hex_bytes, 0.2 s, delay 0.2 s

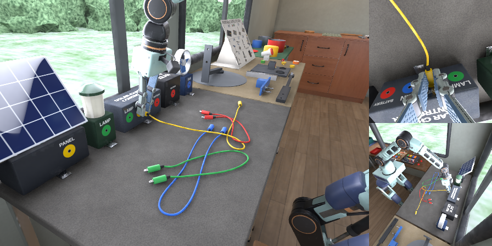R -112 278 633, -20 97 12, -48 1 -88, 12. Base. Camera 338, 2 46 89, 100 -3 0

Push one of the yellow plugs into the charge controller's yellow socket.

8088037FE800800800CD3800800800
